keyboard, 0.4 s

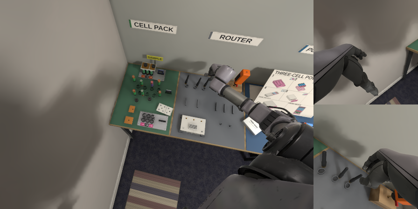R 341 828 512, 0 100 0, 19 0 98, 24, tips 15 27 124, 22 66 125, 5 66 125, -11 40 66, -27 37 60. L -243 691 -222, 1 96 30, 92 11 -37, 96, tips 15 12 123, 26 -105 124, 5 -106 125, -16 -106 122, -40 -102 103. Base. Camera 960, 0 93 36, 100 0 0

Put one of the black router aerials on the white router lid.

R> d1 f54 w1 j1
